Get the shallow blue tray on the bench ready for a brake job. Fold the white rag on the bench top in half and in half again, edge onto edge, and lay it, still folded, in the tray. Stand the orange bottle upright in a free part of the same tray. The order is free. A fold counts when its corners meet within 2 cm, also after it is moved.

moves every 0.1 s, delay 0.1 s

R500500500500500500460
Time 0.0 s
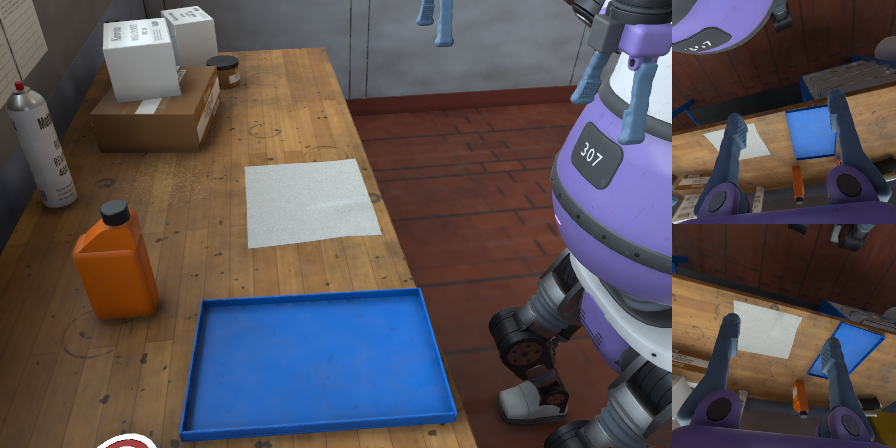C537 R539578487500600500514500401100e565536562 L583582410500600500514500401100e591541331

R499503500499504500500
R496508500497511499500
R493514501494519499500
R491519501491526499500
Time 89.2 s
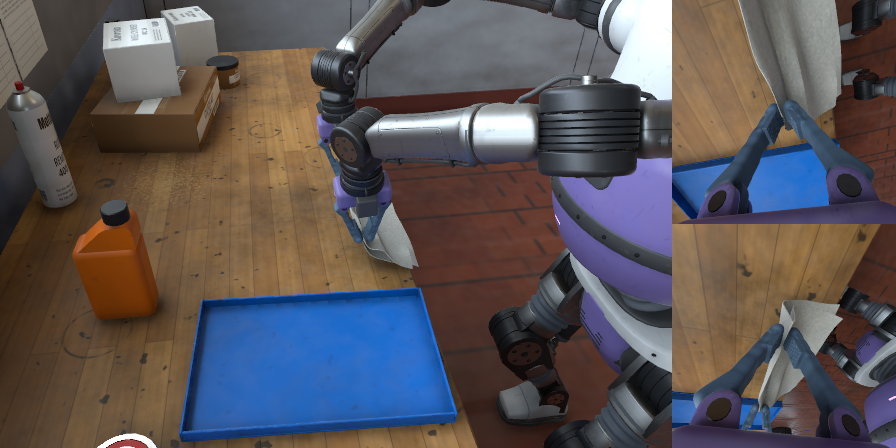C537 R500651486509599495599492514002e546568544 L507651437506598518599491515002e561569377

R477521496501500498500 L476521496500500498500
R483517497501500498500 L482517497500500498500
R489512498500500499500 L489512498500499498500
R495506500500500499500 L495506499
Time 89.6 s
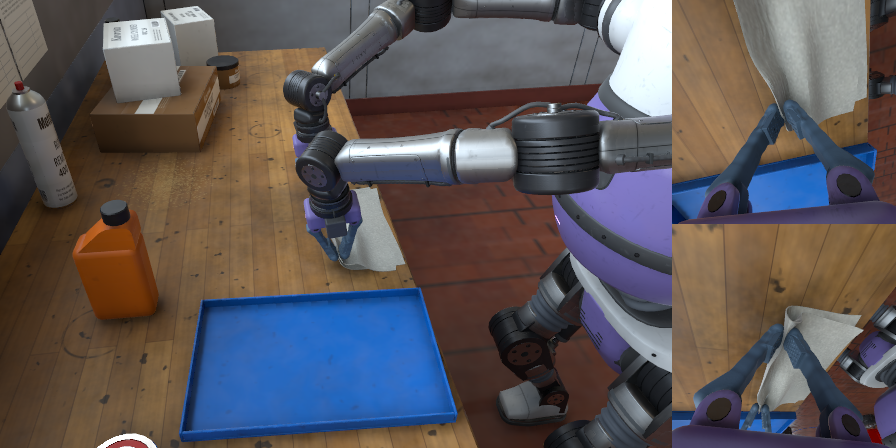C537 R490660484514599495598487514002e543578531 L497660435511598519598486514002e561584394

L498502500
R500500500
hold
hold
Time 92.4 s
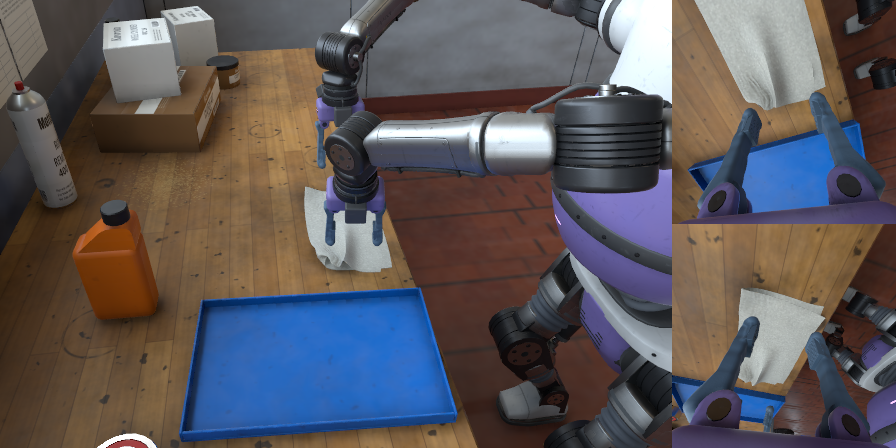C537 R499643489501600493599500514060e549562549 L504647432502596529600500493063e562569368

L498510504508514500500
L498512505508514500500
L499518505507511500500
L499523503505508500500
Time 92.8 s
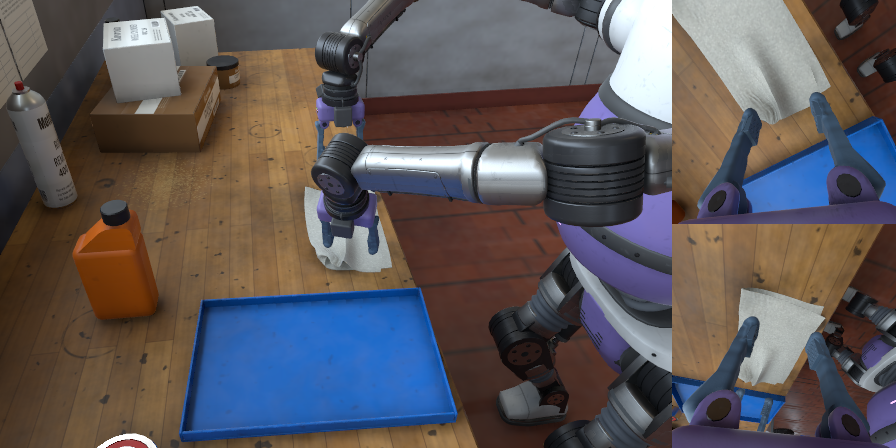C537 R499643489501600493599500514060e549562549 L503653434509592539596501473063e562579370

L499520502503505500500
L500515501
L500513500
L500513499
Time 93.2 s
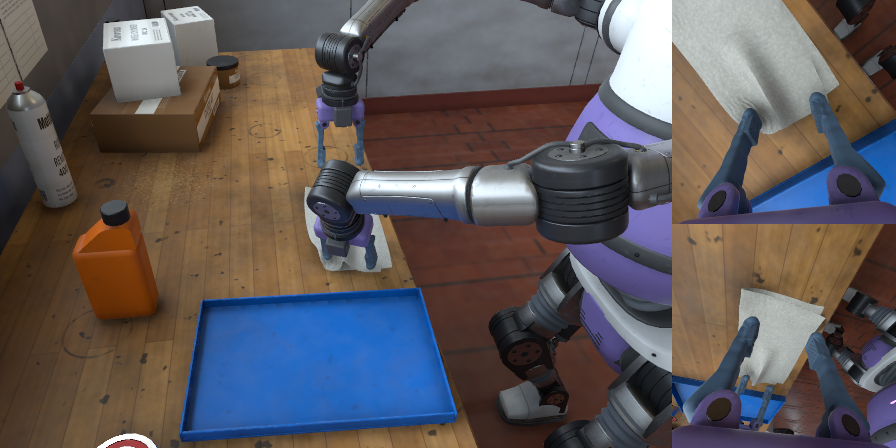C537 R499643489501600493599500514060e549562549 L503660434511590541595502469063e562584373

L500508500
L501505499499500500497
L501505499499500500496
L500505500
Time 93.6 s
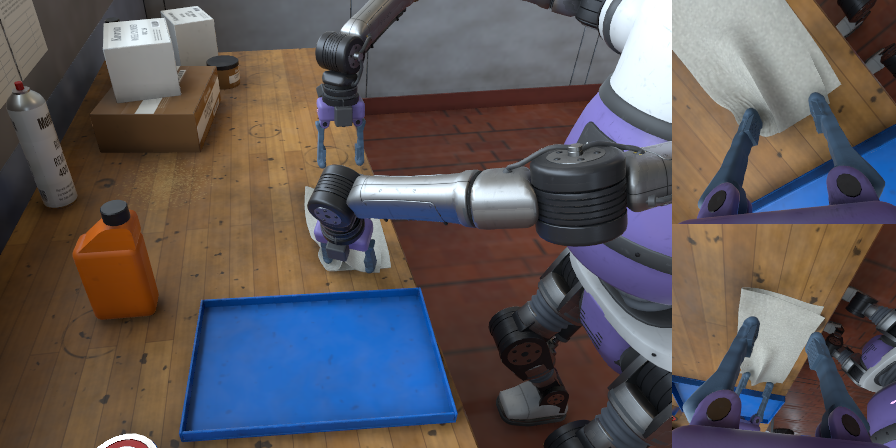C537 R499643489501600493599500514060e549562549 L503662434511591541595502469059e562585374

L500505500
hold
hold
hold
L501505500500496501507
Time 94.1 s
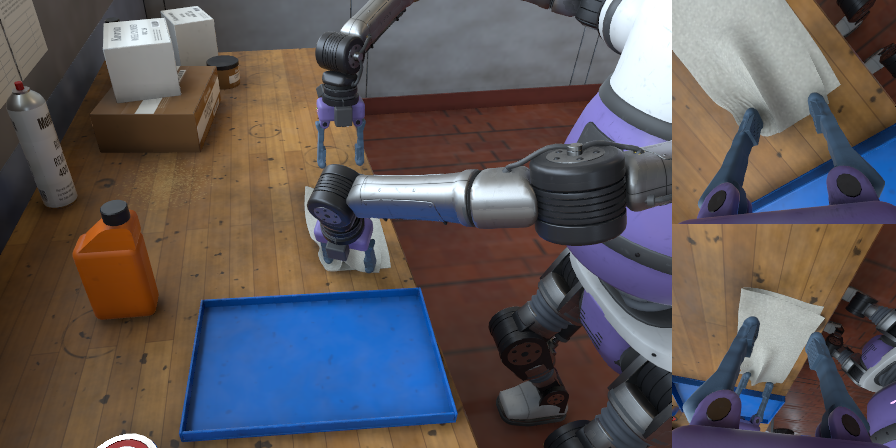C537 R499643489501600493599500514060e549562549 L503662434511591541595502469059e562585374

L502505501501493501512
L504506503501493500500
L504506502500493500506
L504506503500493501500
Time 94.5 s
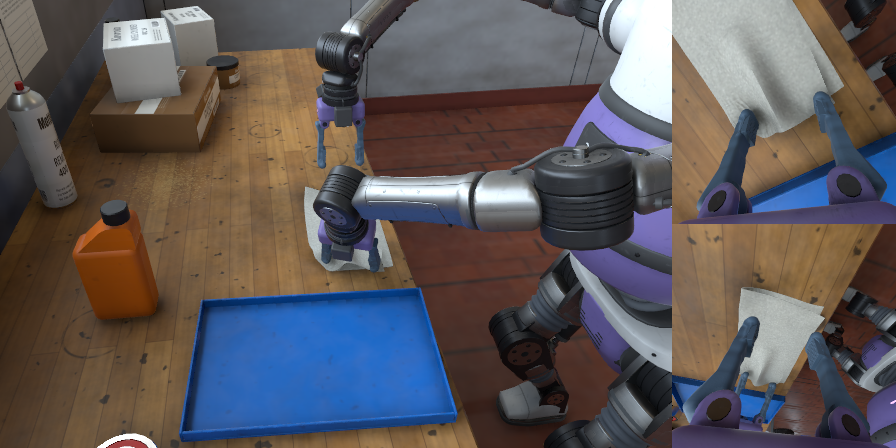C537 R499643489501600493599500514060e549562549 L504662435508590542597502478075e563585371

L504505502500494501505
L504506502500494501500
L504505502500495501500
hold
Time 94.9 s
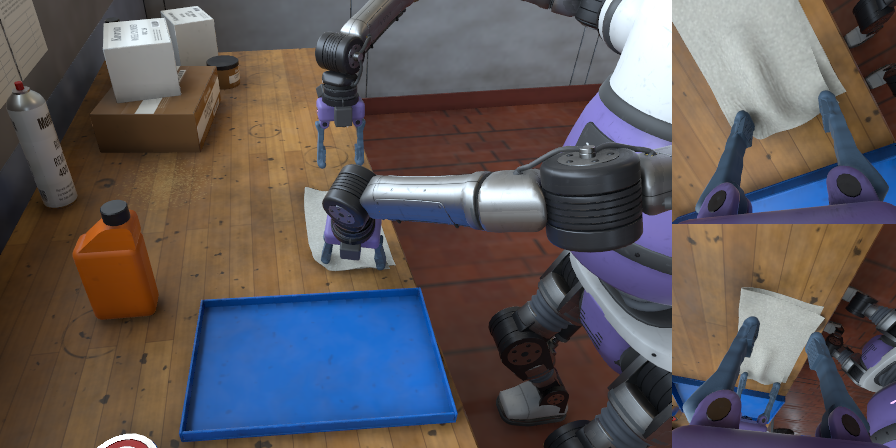C537 R499643489501600493599500514060e549562549 L505662435503591542599502487082e563583368

hold
L501505501500499500500
hold
hold
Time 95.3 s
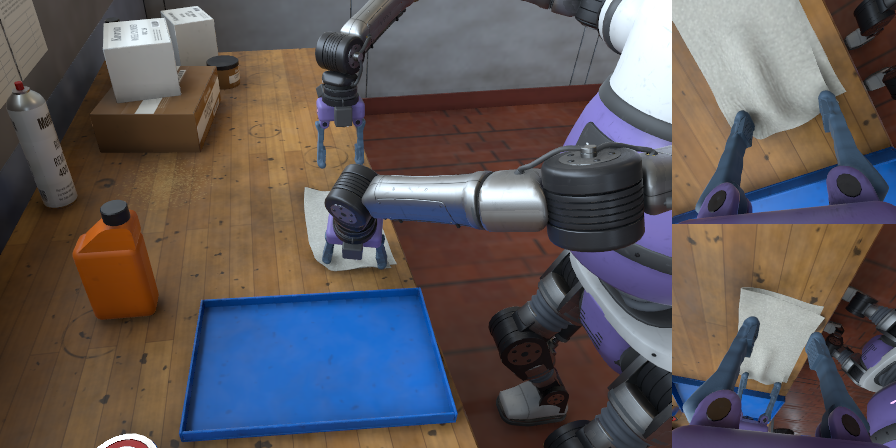C537 R499643489501600493599500514060e549562549 L505662435503591542599502488082e563583368

L503505501501500501505
L504505501501500502511e501498495
L504506500e501497496
L504505499500500501504
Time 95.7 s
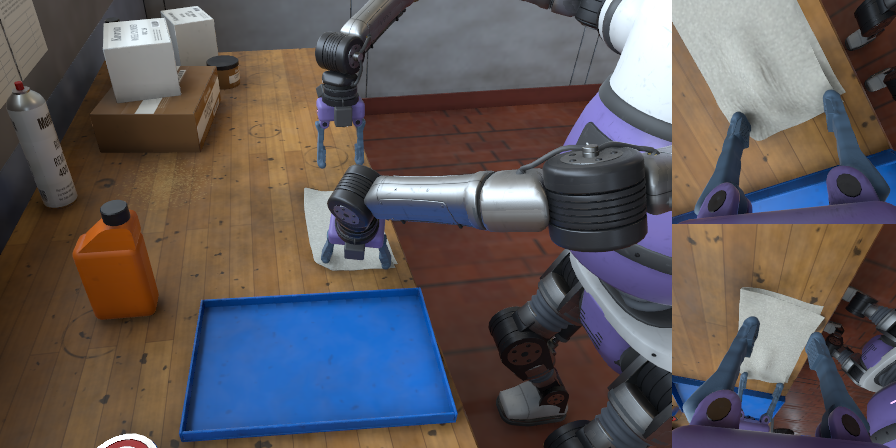C537 R499643489501600493599500514060e549562549 L506662436502590543599503488093e563582367

L504506499
hold
L502505499
L502504499
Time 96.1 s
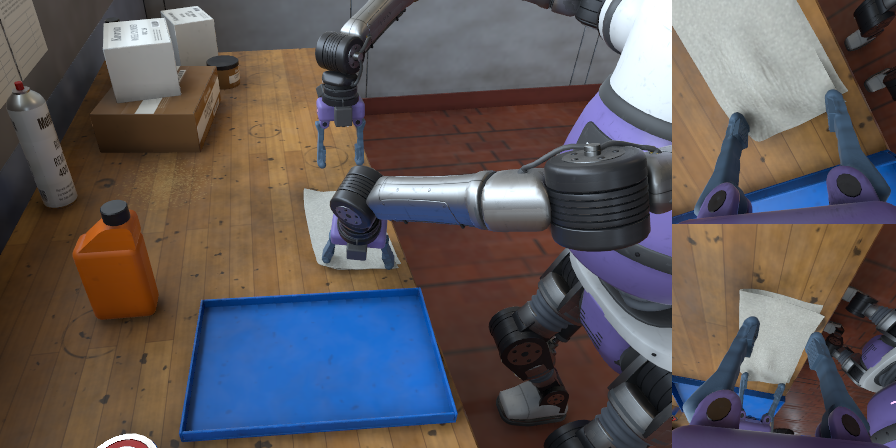C537 R499643489501600493599500514060e549562549 L507662436503590543599503488095e564581366

L501498499
L501489499
L501478497499497501500
L501472493497494500500
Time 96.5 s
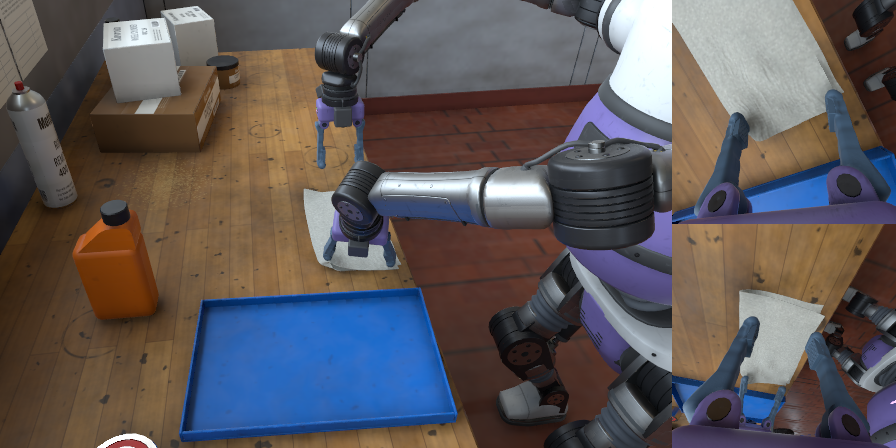C537 R499643489501600493599500514060e549562549 L508657435501591542599503490095e564577364

L502472489496492499500
L503475486495490498500
L502480487496491498500
L502486492497494499500
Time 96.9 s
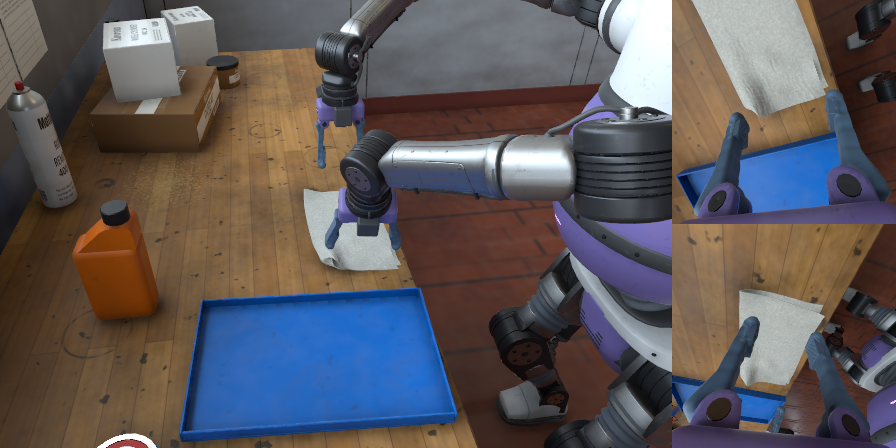C537 R499643489501600493599500514060e549562549 L508647430498593536600502502095e565569360

L501494496498497499500
hold
hold
hold
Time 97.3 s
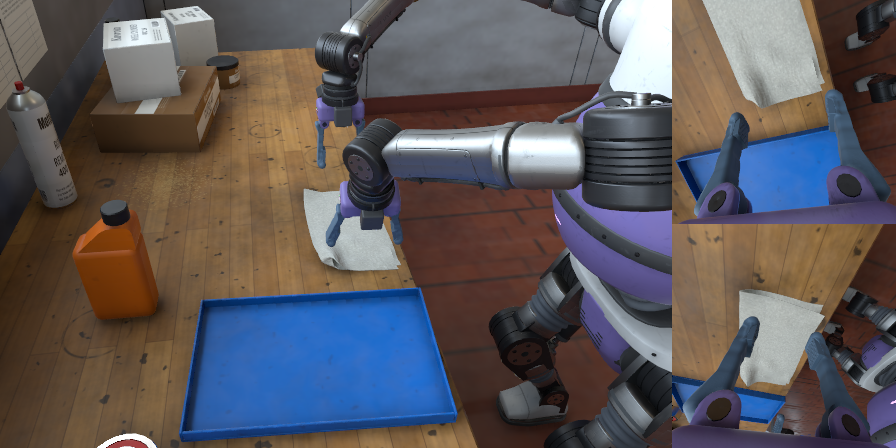C537 R499643489501600493599500514060e549562549 L509644428497594534600501506095e566565359

R503501500502494503470 L502501502502493501460
R505502499503488507500 L504502504504486501460
R507503499504483510500 L506502506505480502460e505487492
R508503499505479512500 L507502507506475503460e505480495
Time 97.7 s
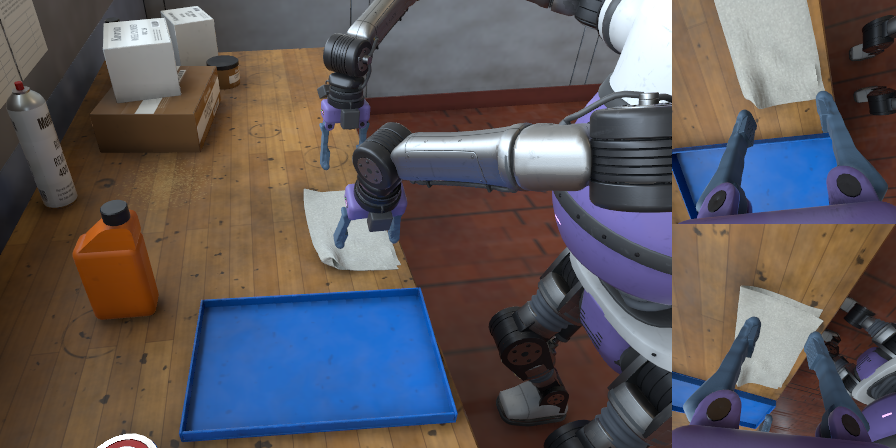C537 R501644488494600496596507526048e549561550 L510645430491592537598501520063e566564357

R509504500505478513500 L507502507507473503476
R509503499505478513500 L507502507508473502500e503479503
R509503499505480511500 L506502507507476502500e501479509
R507503499504483510500 L506502505505479501500e499480515
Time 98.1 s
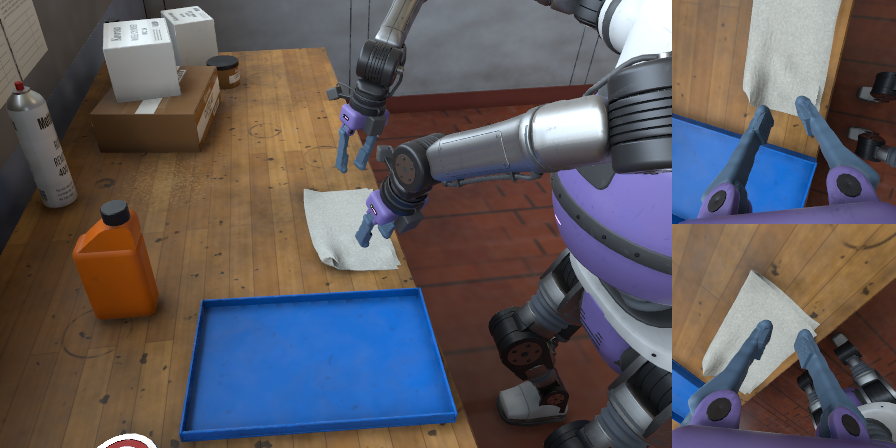C537 R505646488474597499577521560030e551558553 L513646433470587539580501560030e568552358

R506503499504484509500 L506503505505480501500e499493507
R508503498504482510500e503503508 L507503506506478501500e500517490
R509503497505480511500e505510513 L507503506507476502500e499531485
R509503498505478512500 L505502505507474503500
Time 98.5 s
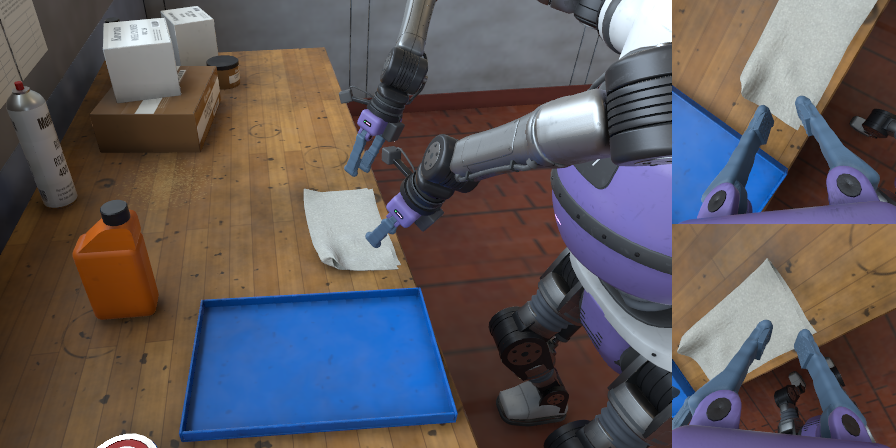C537 R509647487460591496553527581030e553559557 L517647436456583534556496583030e568556356

R509503498505477513500e507514516 L506502506507472503500
R510504498505477513500e508516517 L507502506507471503500
R510504498505477513500e508514514 L507503507508472503500
R510503497505477513500e510518516 L508504507508472503500
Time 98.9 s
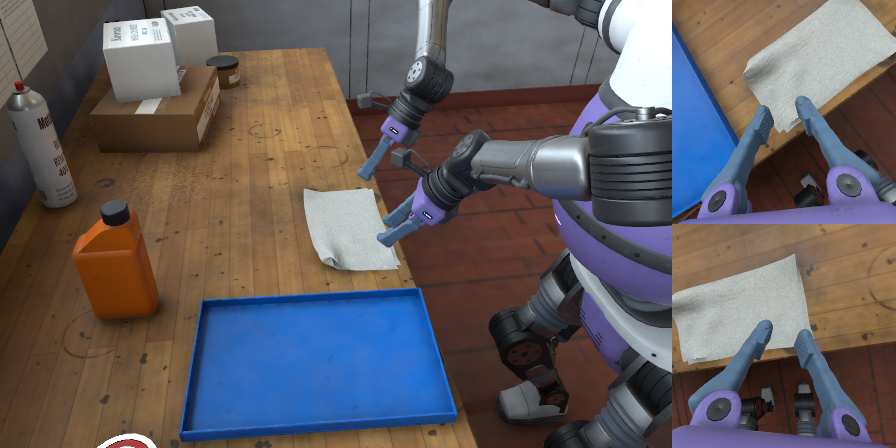C537 R512648486447584487520527594030e555564562 L519648438442579522522489597030e567567356

R510505497505478513500e507512511 L508504505507473503500e492517520
R507513499504483510500e509524513 L506512504505480502500e494515519
R504521499502490506500 L504522502503489501500e497520513
R501522501 L501523501501495500500e499518508
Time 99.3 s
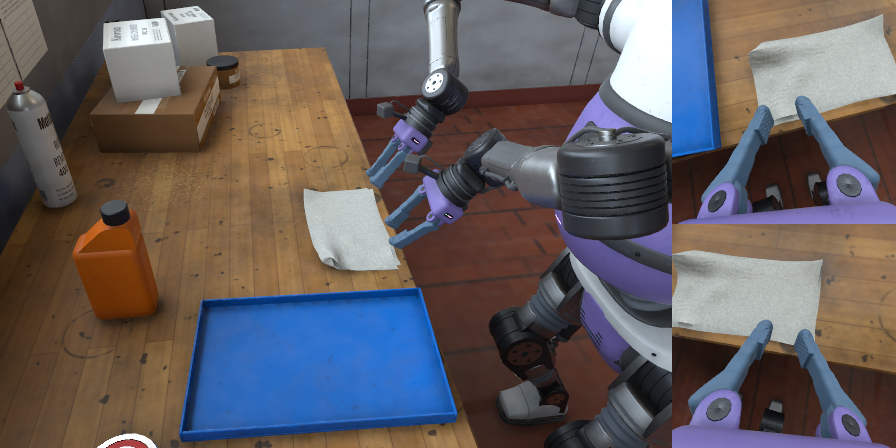C537 R516654485439575476487521597030e560575568 L522654440434575508488479597030e564578364

R500516499e501514499 L500517500e499511505
R500514500500500500500e502515501 L500513499
R500512501e503515501 L501512500
R500508500 L500508500
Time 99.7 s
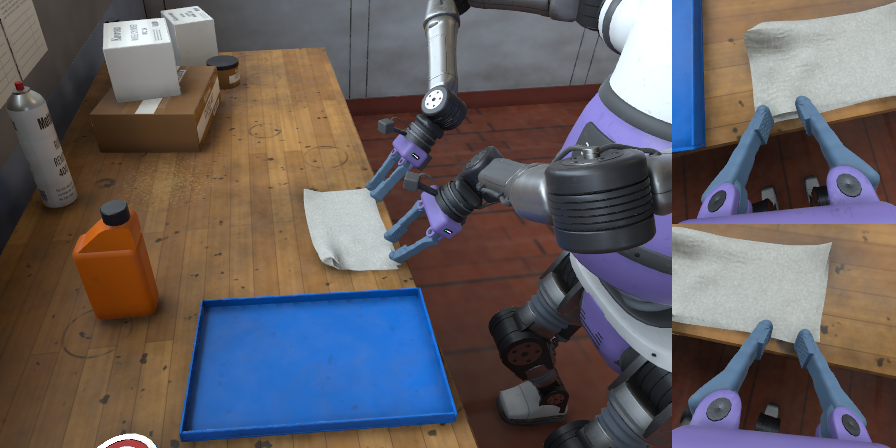C537 R516660485438575475486520597030e560579568 L522660440434575507486479597030e564582365

hold
L500504500
hold
hold
R500504502
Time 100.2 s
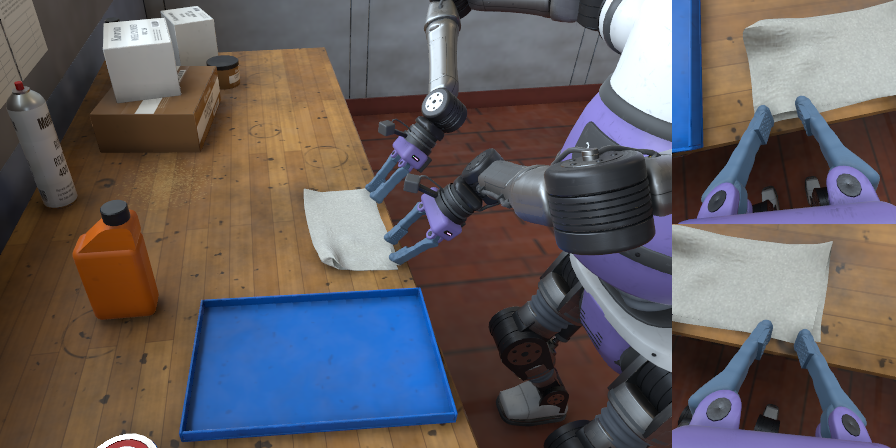C537 R516660485438574475486520597030e560581569 L522660440434574506486479597030e564582366

R499504504
R498504507
R498504508
R498504508
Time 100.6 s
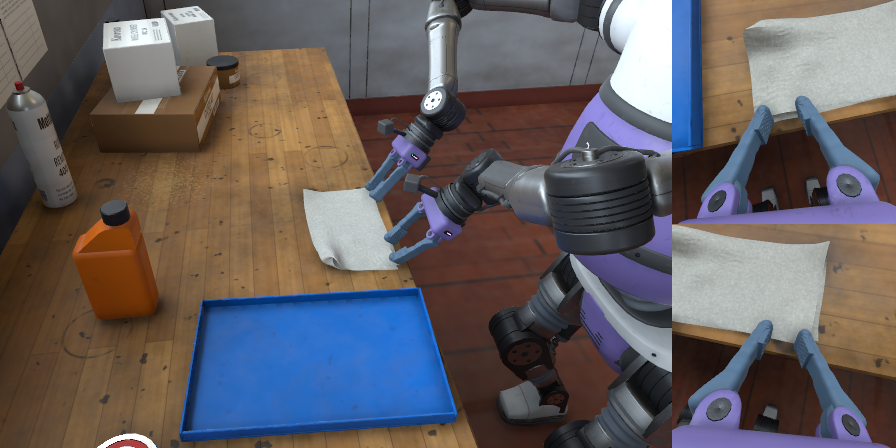C537 R516660487438574475486520597029e561581570 L522660440434574506486479597030e564582366

R498504508
hold
R499504503
hold
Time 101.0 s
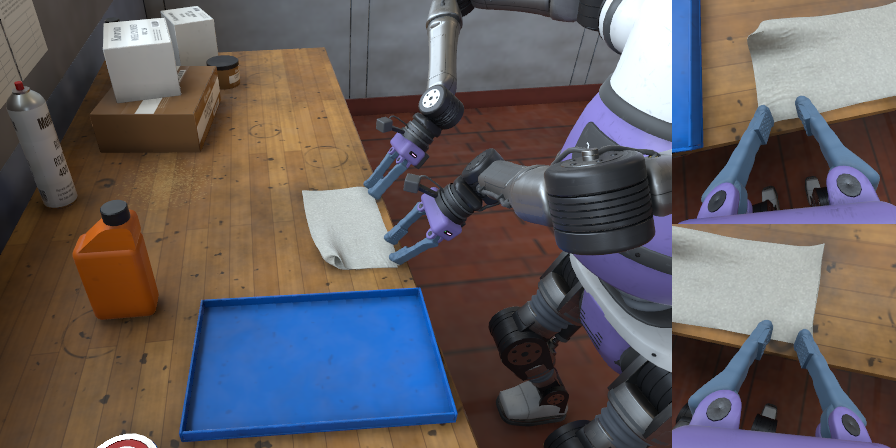C537 R515660489438574475486520597029e563581571 L522660440434574506486479597030e564582366

hold
R499504505
R499504509
R499504513
R499503515
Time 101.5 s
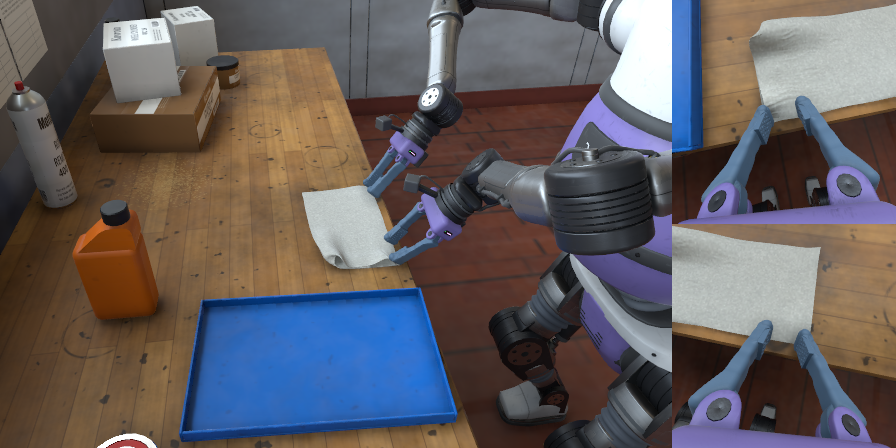C537 R515660491438574475486520597029e565580574 L522660440434575506486479597030e564582366

R499503514
R499503512e511504510
R500503508
R500503504
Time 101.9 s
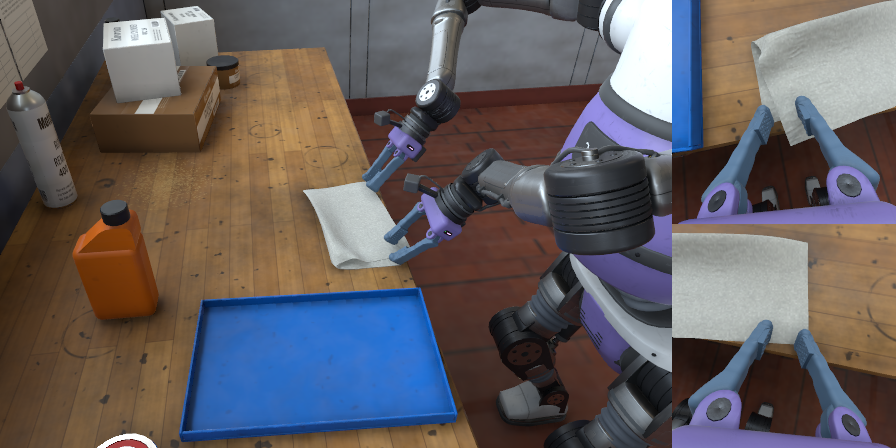C537 R515660496438574475486520597029e568581577 L522660440434575506486479597030e564582366

hold
hold
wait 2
L501494500501500499515
L503484500500501500500
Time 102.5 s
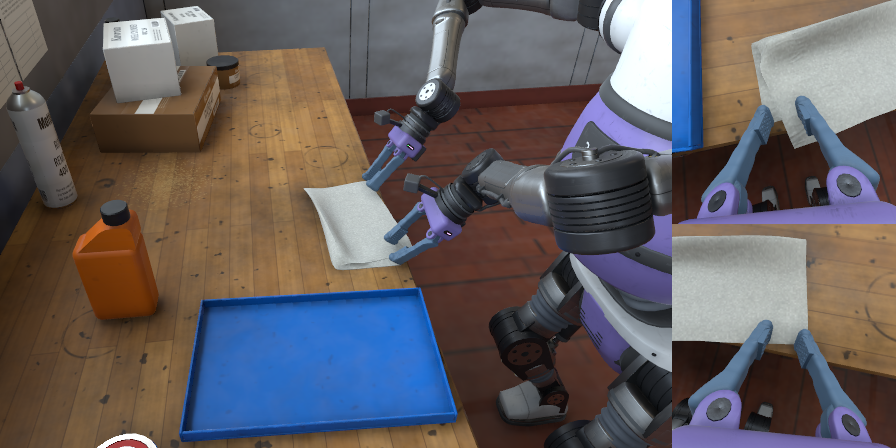C537 R515660496438574475486520597029e569581578 L522660440434575506486479597030e564582366

L505478501495504501500
L509481503490509502500
L510489504485513503500e495480513
L511497504482515504500e494481520
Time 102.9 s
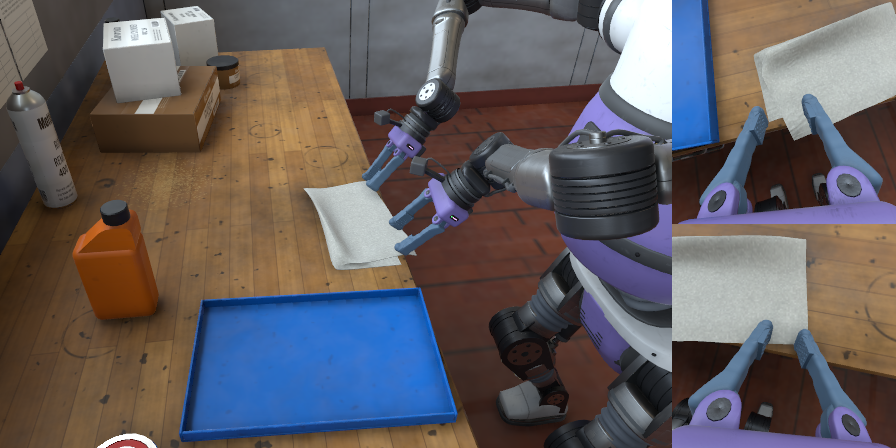C537 R515660496438574475486520597029e569581578 L526652441433574506496489599045e563574367

L510500505482516504500
L511501504482516504500
L511502504482516504500
L511501505481516503500
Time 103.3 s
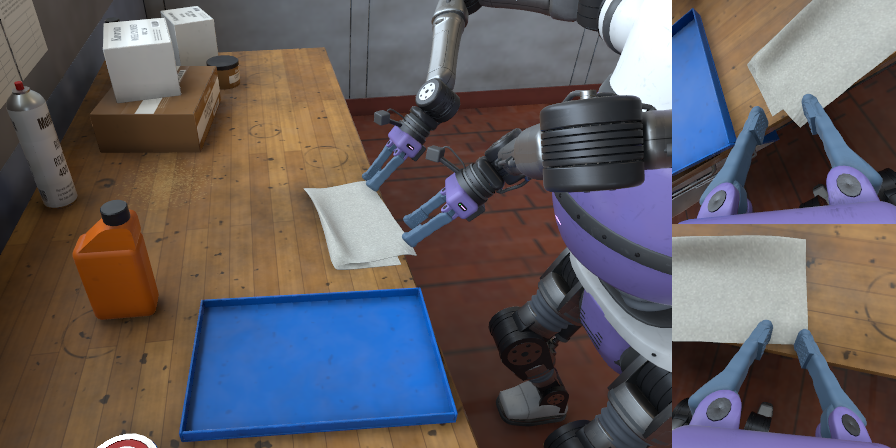C537 R515660496438574475486520597030e569581578 L530652442429571503518514597045e561569374

L511501505481516503500
L511501504482516504500e499487524
L511502504482516504500e500487527
L511502505482516504500
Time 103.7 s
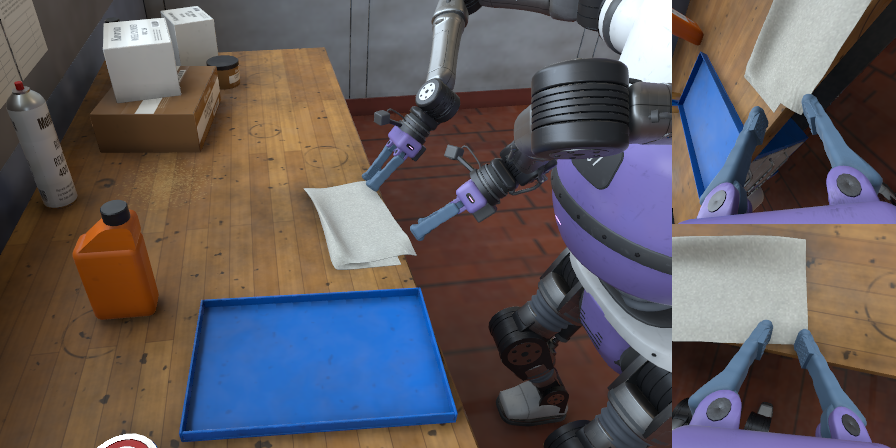C537 R515660496438574475486520597030e569581578 L535652444425567501539542582045e560564384

L510503505482516504500
L508505503482515504500e500500516
L504510502481515503500e499512507
L501515501481516503500e498519499
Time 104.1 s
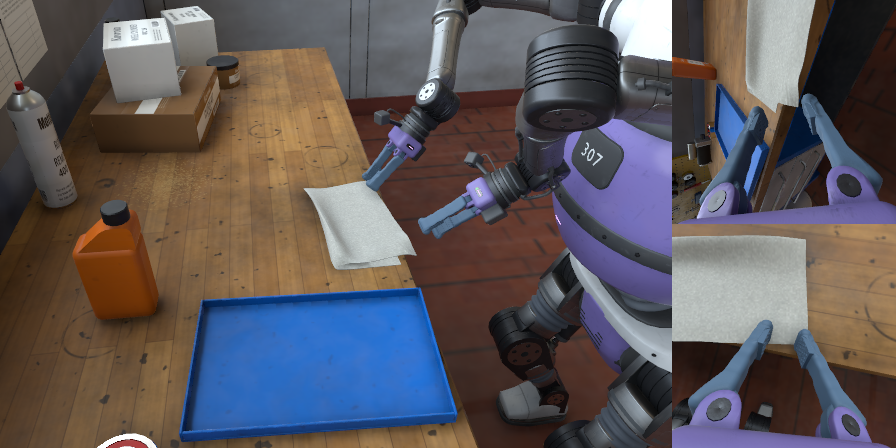C537 R515660496438574475486520597030e569581578 L540654446421561502554567551045e561563394

L499516500482516504500e499523499
L499515500483516504500e499521497
L500513501486513503500e500518497
L500509500491508502500e500508501
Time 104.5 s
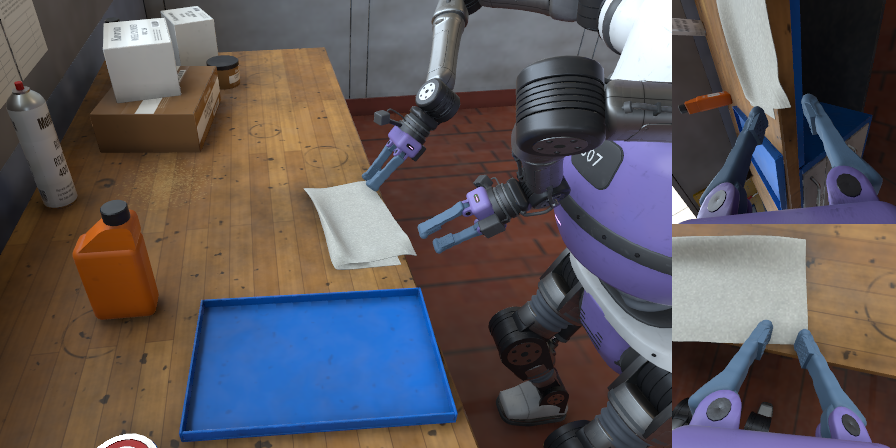C537 R515660496438574475486520597029e569581578 L540661446419558505558580517045e560572393

L500504500496504501500e500501502
hold
L500501500
hold
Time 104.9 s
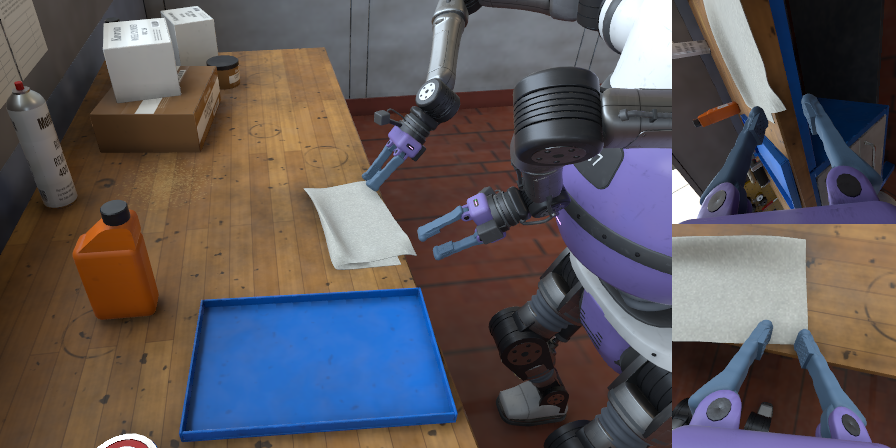C537 R515660496438574475486520597030e569581578 L540662446418557506557582509045e560573394

hold
hold
L493503500499500500500
L486506499
L484507498499500500500
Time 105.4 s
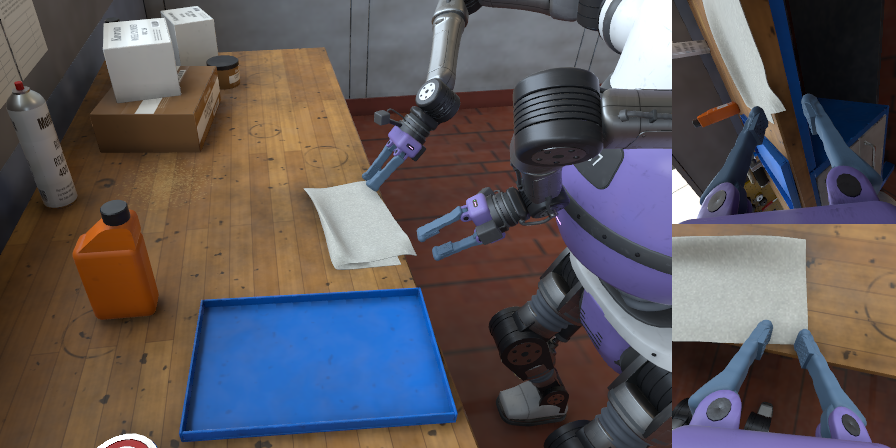C537 R515660496438574475486520597029e569581578 L539663446418557506557582509045e560573394

L485505498
L486501499
L487499499500500500485
L492499499
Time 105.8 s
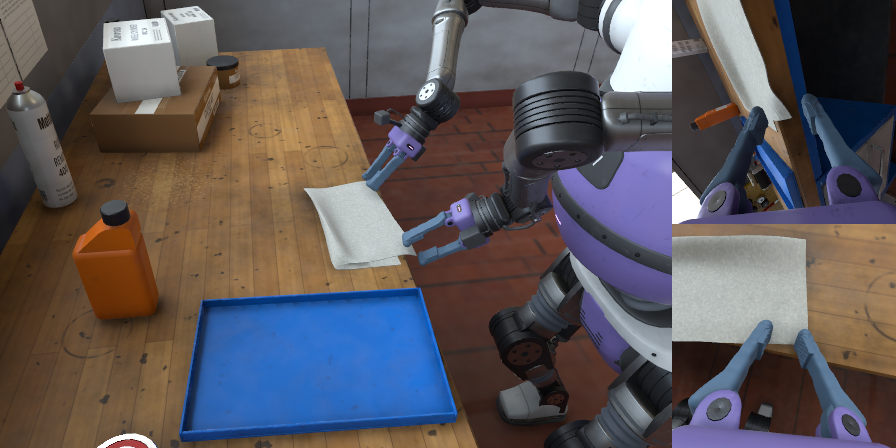C537 R515660496438574475486520597029e569581578 L532665446418557505557582508045e560573393

L497499500500500500467
L499498500
L499498500500500500482
hold
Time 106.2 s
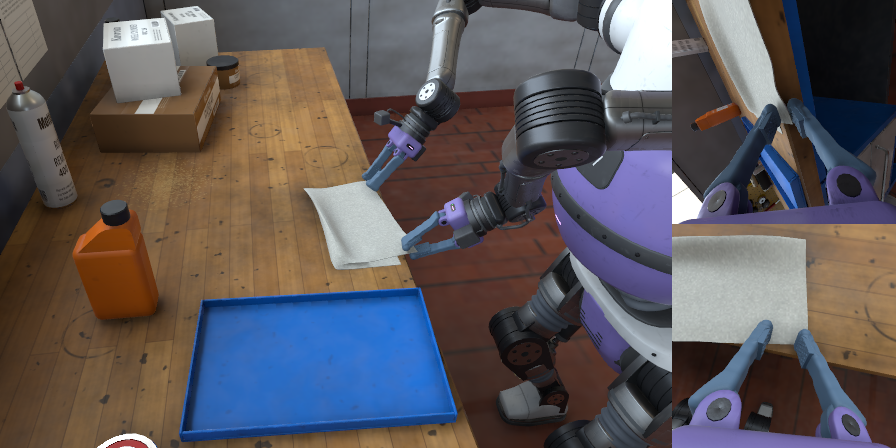C537 R515660496438574475486520597029e569581578 L530664445418557505557582508012e560573392

L500500500
L501501500
hold
hold
L500497500
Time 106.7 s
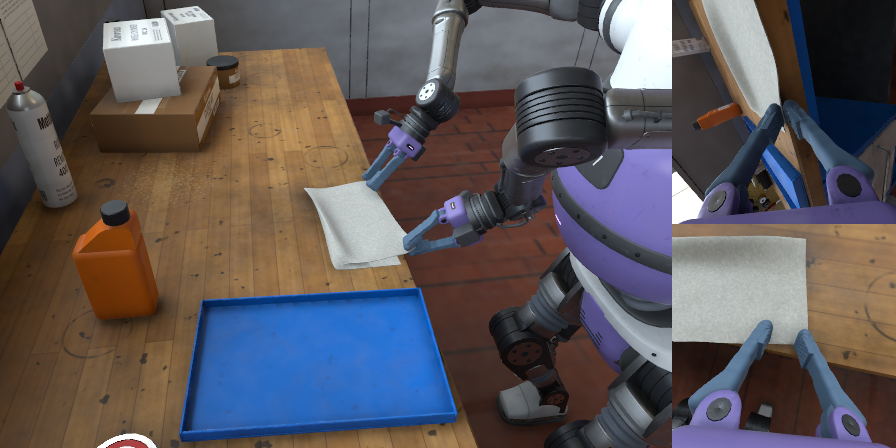C537 R515660496438574475486520597030e569581578 L530663445417556505556582508002e560572392

R500503500 L499493499500500499500
R500503499 L496489497
R500503498 L493486495
R500503495 L489488493
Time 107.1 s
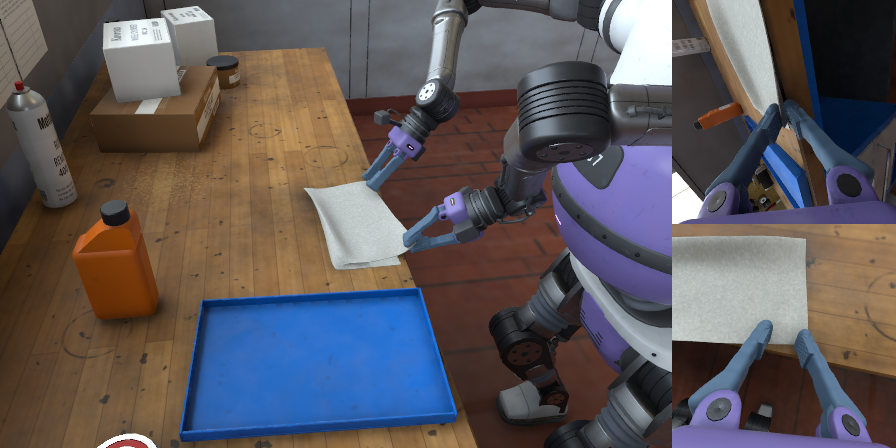C537 R515660496438574475486520597030e569581577 L529659444418557505557582508002e560568389

R500503493 L487491492501501499500
R500503493 L486493490e501487489
R500503492 L486494490500501499500
R500503492 L485498492500503497500
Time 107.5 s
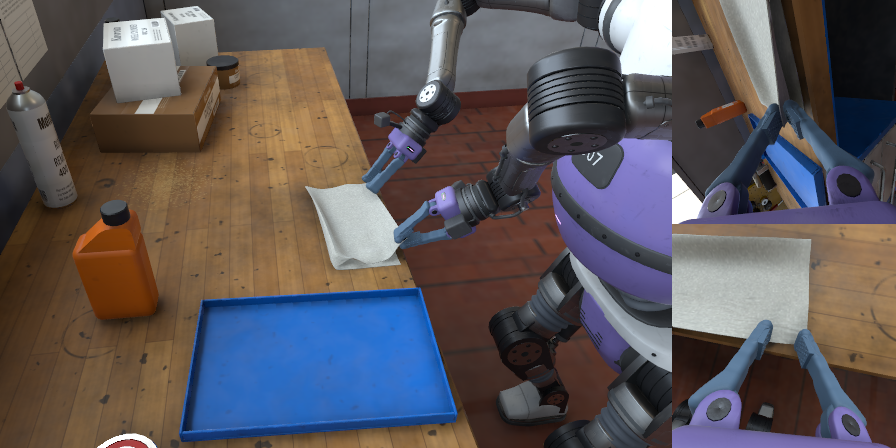C537 R515660493438575476486520597030e566582575 L523655441419558507558581508002e560562384

R501503493 L485501492500505495500e502497481
R501503493 L488504493500505495500e502502479
R500503494 L494507495501504495500e502506481
R500503496 L502508497501503497500e502513482
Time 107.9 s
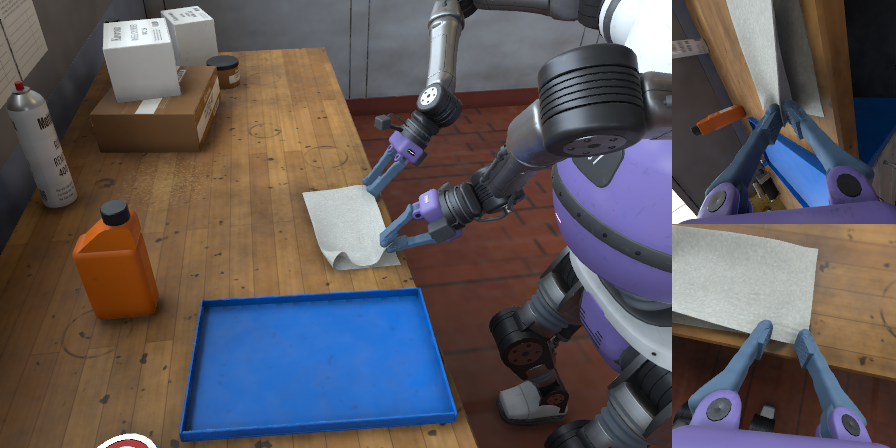C537 R515660490438574476486520597030e565583573 L518656438423563512564577504002e561563376

L510509499e501517487
L511508500e500514494
L508506500e500509499
Le500504501
